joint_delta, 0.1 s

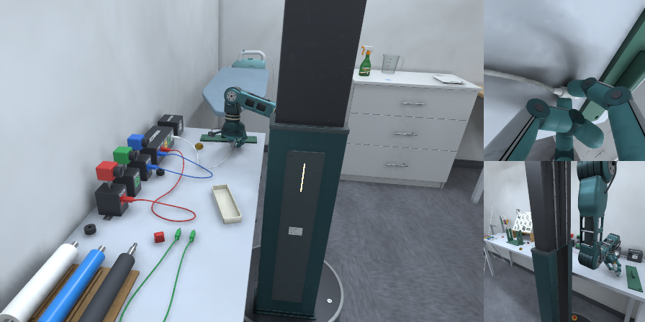R joints -77 -5 108 10 -104 86, 195 256 12, 50 -6 -86, 86 -10 50, 20, tips 0 29 106, 11 6 151, -11 6 151. Torso joints 730. Base. Camera -1115 120 596, 89 7 -45, 10 -99 4

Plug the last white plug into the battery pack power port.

R503507507501486500485t500500500i483491489m517491489
